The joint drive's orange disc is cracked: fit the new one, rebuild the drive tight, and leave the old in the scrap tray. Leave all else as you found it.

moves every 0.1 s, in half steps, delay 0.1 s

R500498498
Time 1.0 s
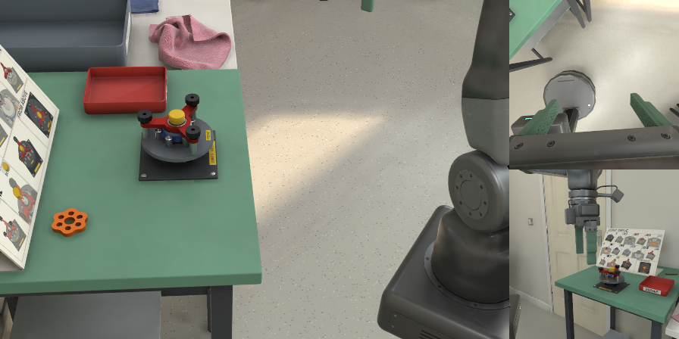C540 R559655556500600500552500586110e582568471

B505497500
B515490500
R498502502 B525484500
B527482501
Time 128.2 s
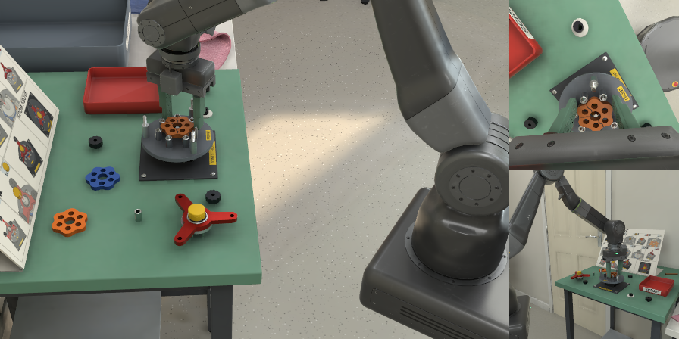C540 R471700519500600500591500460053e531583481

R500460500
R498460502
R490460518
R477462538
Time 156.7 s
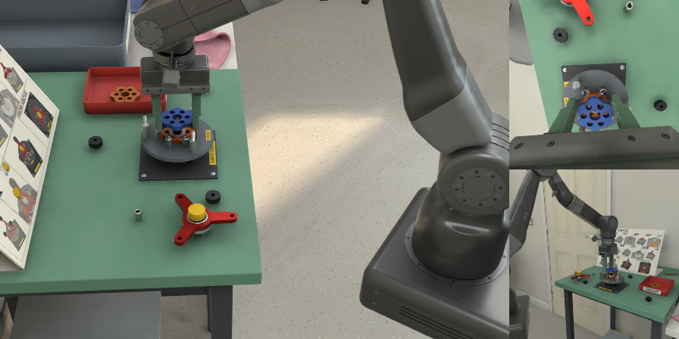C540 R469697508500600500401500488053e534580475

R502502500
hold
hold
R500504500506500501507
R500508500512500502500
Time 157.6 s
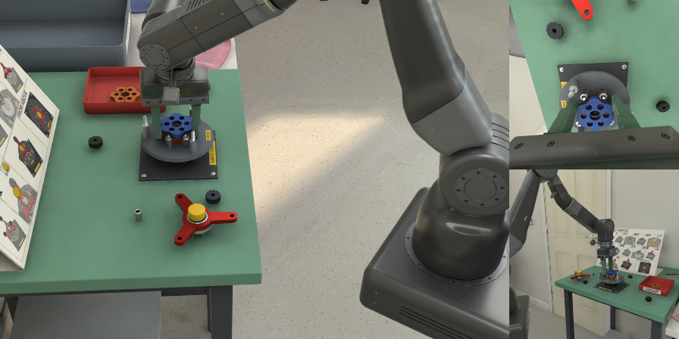C540 R469700508499600508401500488053e532581473

R502502502498500500500
R502502502494500501500
R502504502492500499500
R502504500490500499500
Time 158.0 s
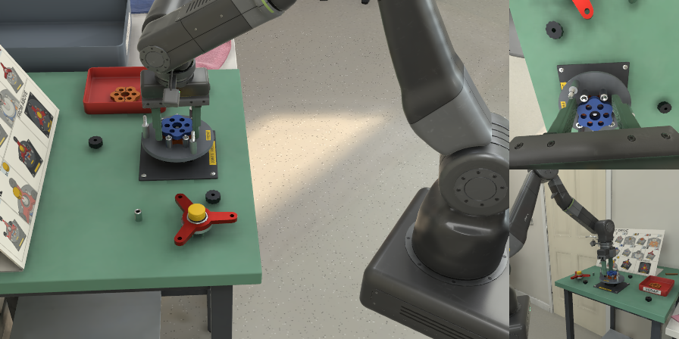C540 R469701508499600506401500488053e532581474

R502504498492500499500
R502504500494500499500
hold
hold
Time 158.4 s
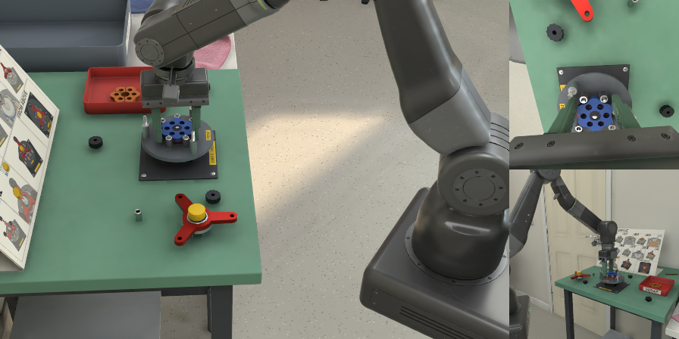C540 R469702508500600501401500488053e531582475

hold
R502498500500500500510
R502496500500500500507
hold
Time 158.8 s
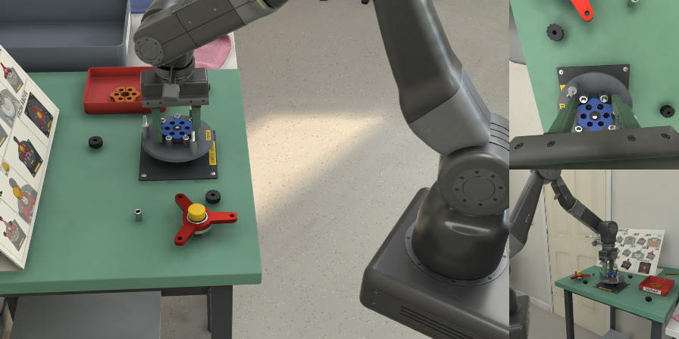C540 R469702508500600500401500488053e531582476

hold
hold
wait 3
R502496498
R503490495
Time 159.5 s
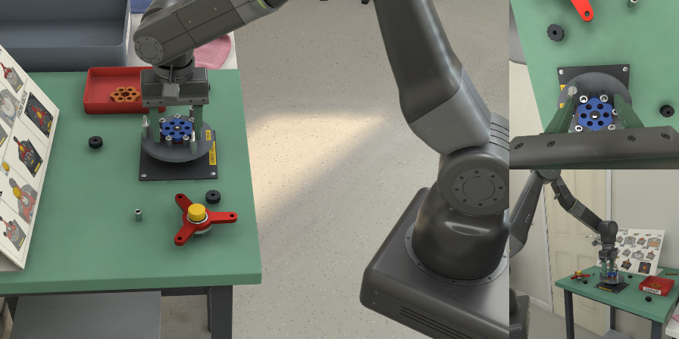C540 R469702508500600500401500488060e531582476

R504476497
R502466500
R502458500
R499454496500504500464
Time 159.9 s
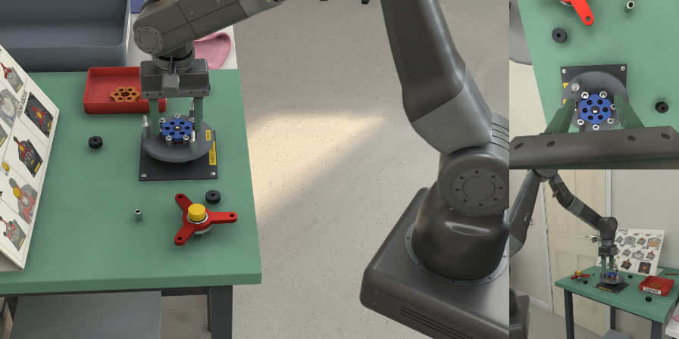C540 R469695508500600500401500488060e535580474

R495456477500524500500
R487460451500544500500
R479476428500556500500
R473492415500562500500
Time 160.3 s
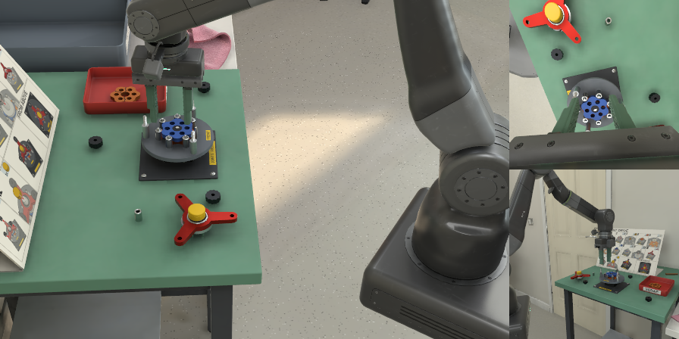C540 R467687500500600500401500511035e538577471

R470504409498562500500
R471512411498562500500
R476532419500564500500
R480552430500564500500
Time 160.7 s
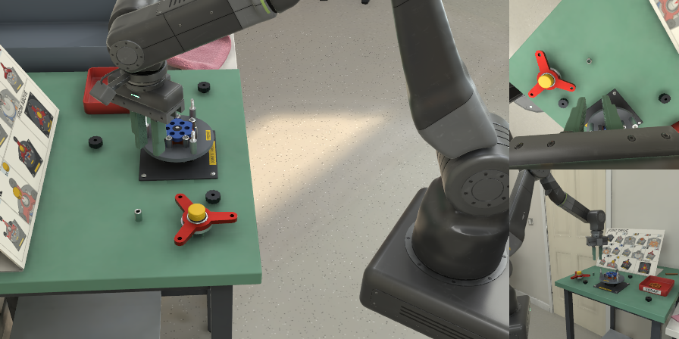C540 R460691479500600501421500561024e533579462

R487570453498560502500
R494576475498556502500
R499564490498544500500
R502544498500530500500
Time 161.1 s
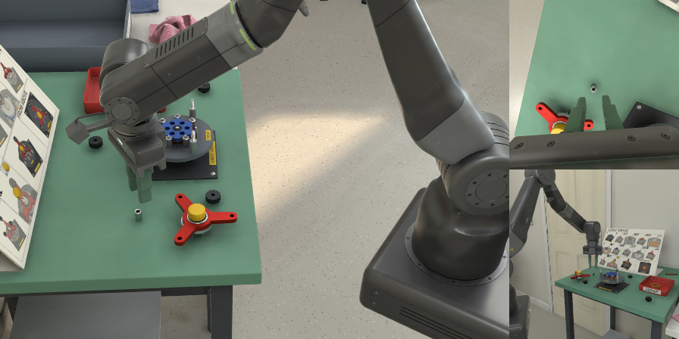C540 R457705472500600500449500586024e526584459

R504520499500516502500
R504504499
hold
hold
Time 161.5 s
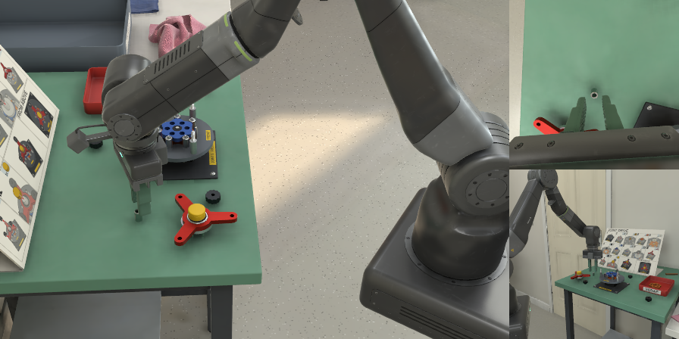C540 R457709471500600500458500591024e523586458

R500502502
R500508502
R502518502
R502524502
R502518500
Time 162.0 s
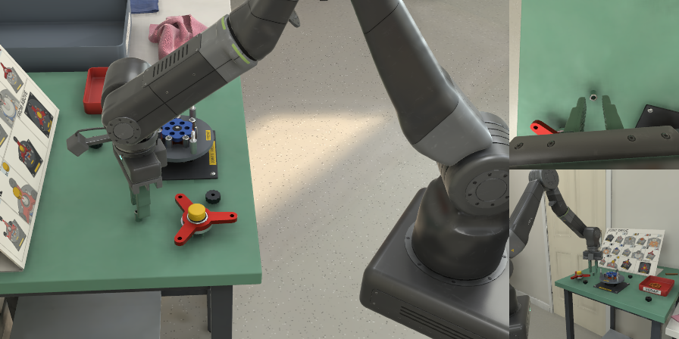C540 R457712472500600500458500591024e520588458

hold
R504498499500500500500
R504496501500500500484
R502498502
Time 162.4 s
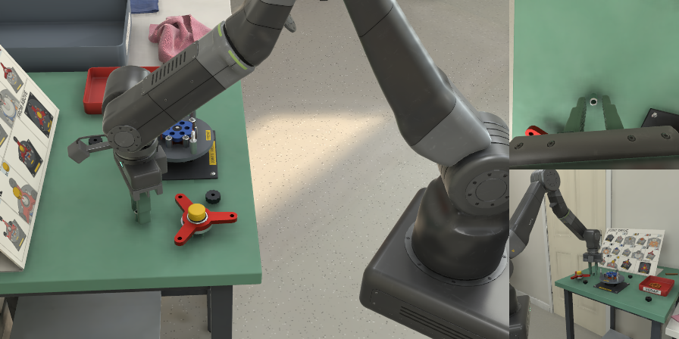C540 R457714472500600500458500591024e520588458

hold
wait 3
R502498500500500500497
R502498500500500500504
hold
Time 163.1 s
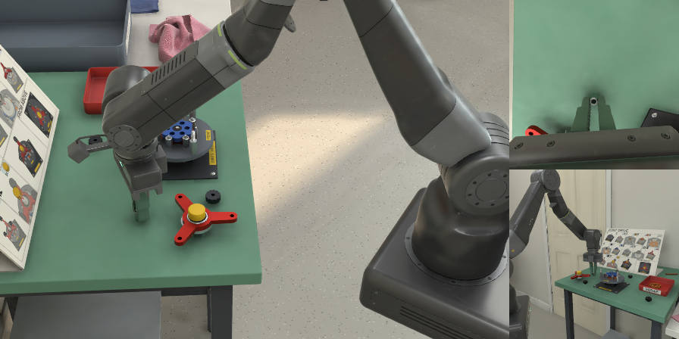C540 R457714472500600500458500591011e520589458

hold
R504492501
R504482501
R502460500500504500500
R502438502500510500500
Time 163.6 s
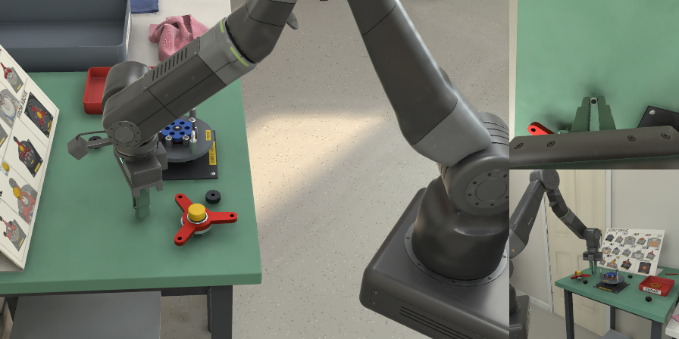C540 R457710472500600500460500591011e522587458

R507420509500514500500
R513412520500514500500
R522418537500514500500
R530432554500516500500
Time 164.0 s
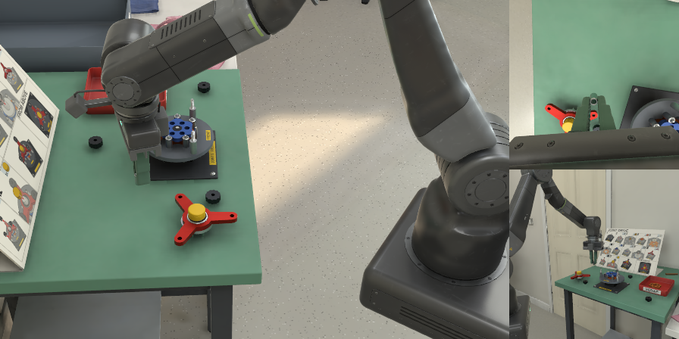C540 R459694475500600500468500595011e531581459

R539452569500516500500
R544472578500516498500
R545486582500516498500
R545494584500514500500
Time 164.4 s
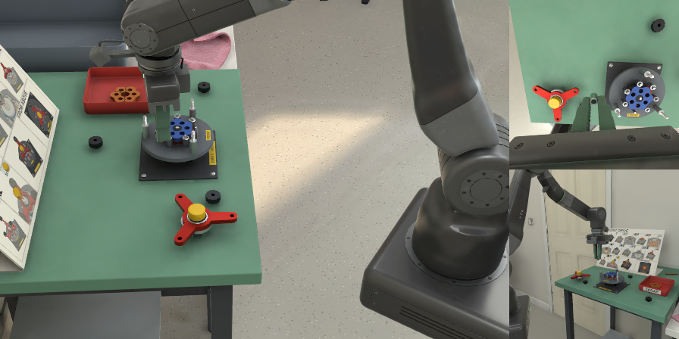C540 R467685490500600499480501598011e540576465

R547498584502514500500
R546502580502516500500
R536516563502514500500
R525532545500510500500
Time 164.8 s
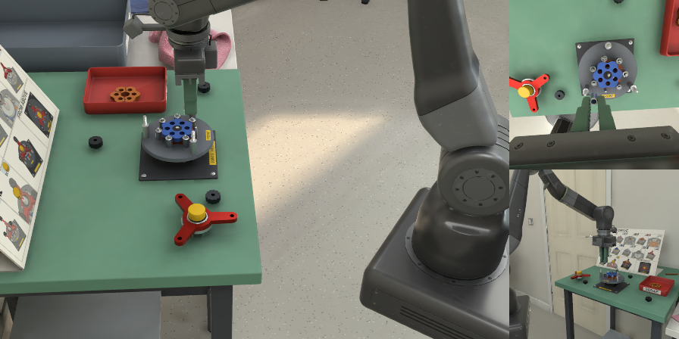C540 R477685509500600500492500600011e544575472

R513536522500506500500
R505532505
R502528500
R502522500
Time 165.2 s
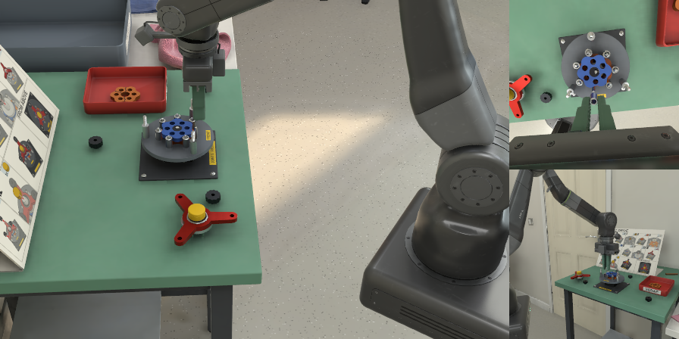C540 R479693513500600500495500600011e541576476

R502512500
hold
hold
hold
hold
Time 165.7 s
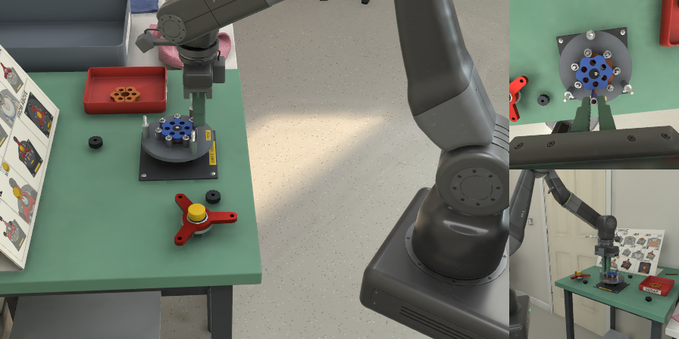C540 R479696513500600500495500600011e540577476

hold
R502498498
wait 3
R502500500
R500502500
R500504500
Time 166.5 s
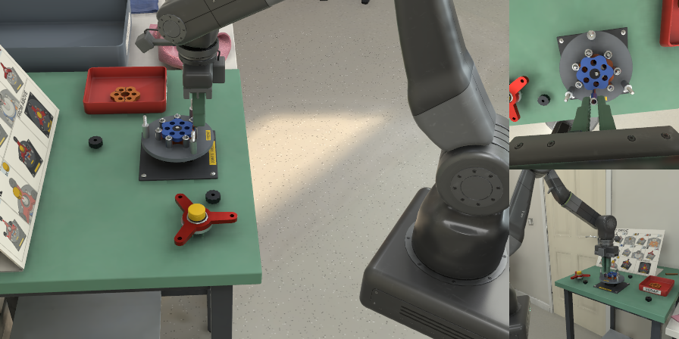C540 R479696513500600500495500600011e540577476

R502506500
R504510499
R502510500
R502510500
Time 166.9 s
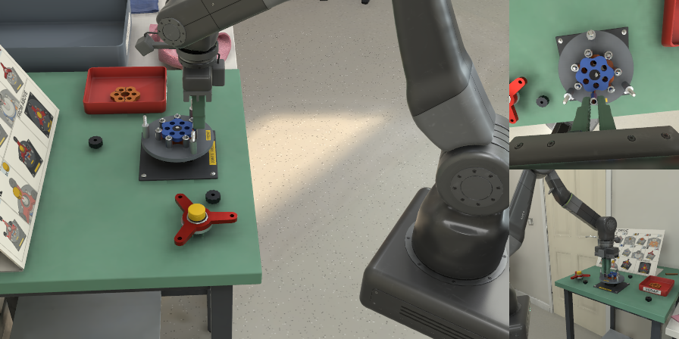C540 R479697513500600500495500600011e538578477

R502510498
R502510498
R502510500
R502510500
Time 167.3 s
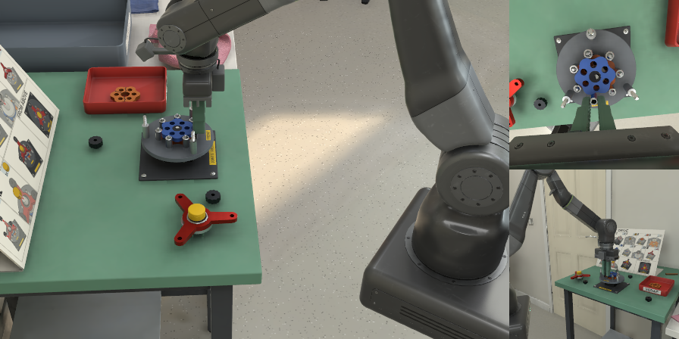C540 R479700513500600500495500600011e537579477

R502510500
R502508500
R502506500
hold
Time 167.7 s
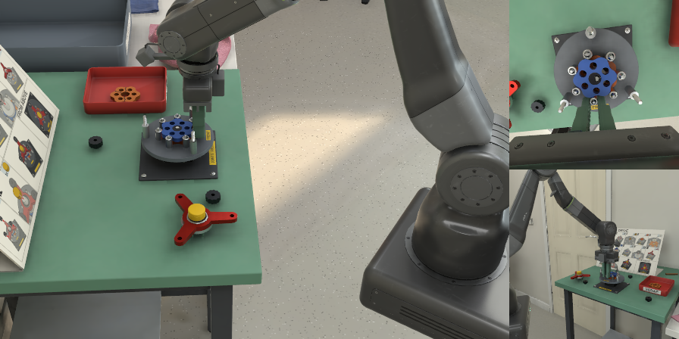C540 R479702513500600500495500600011e535580478

hold
R502500500500500500510
R502500500500500500509
hold
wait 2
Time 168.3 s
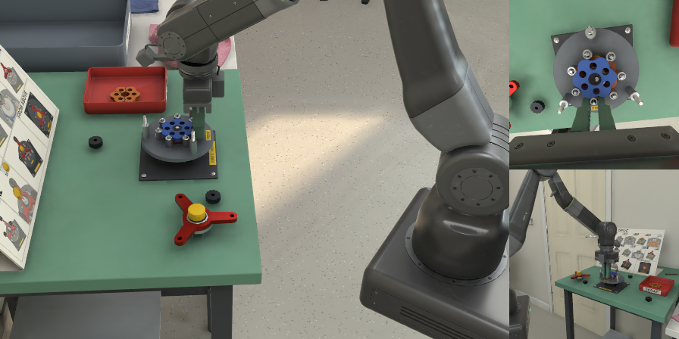C540 R479703513500600500495500600020e535580478

hold
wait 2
R502478498
R502458498
R504448499
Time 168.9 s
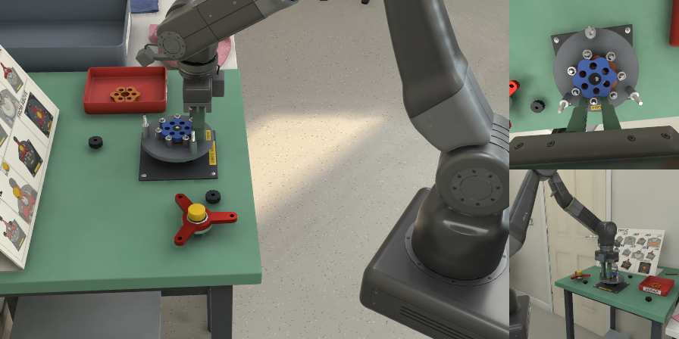C540 R478701513500600500495500600020e536579477

R503446495500498500524
R502450473500480500500
R504460447500462500500
R504476420500452500500
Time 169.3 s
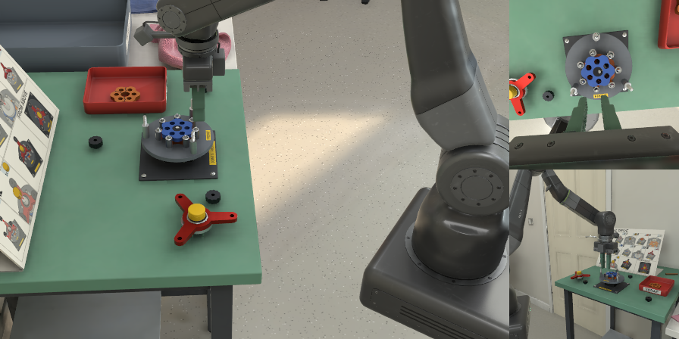C540 R479690510500600500489500599031e543575474

R506492404500448500500
R507498398500448500500
R505500398500448500500
R505506398500448500500
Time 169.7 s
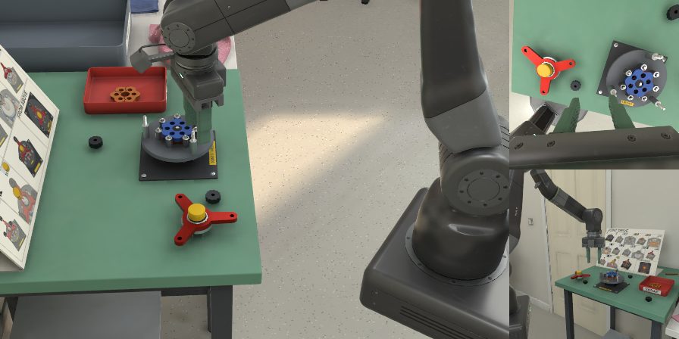C540 R480687490500600500452500588044e549572466

R506516404498446500500
R505540422498448500500
R504562443498452500500
R503560467498462500500
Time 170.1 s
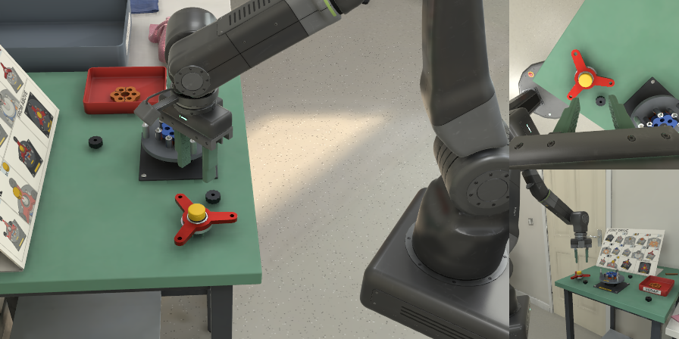C540 R481694468500600501419500558044e547573457

R502546488500476500500
R502524498500488500500
hold
hold
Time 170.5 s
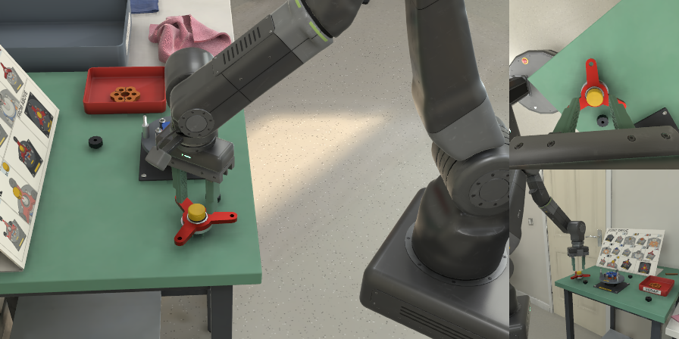C540 R481702465500600500410500544044e542575456

hold
R502500502
R502502502
R502504502
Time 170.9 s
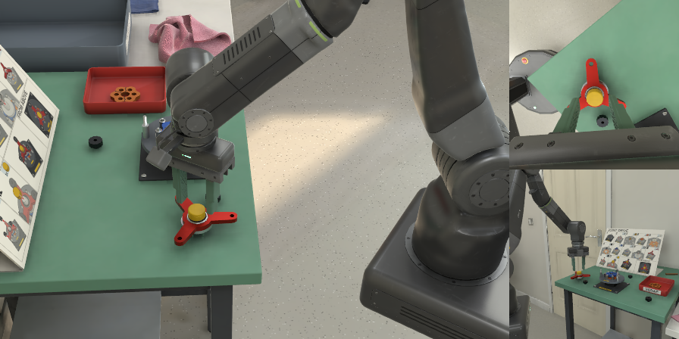C540 R481702465500600500410500544044e542575456

R502514502
R502528502
R502528502
hold
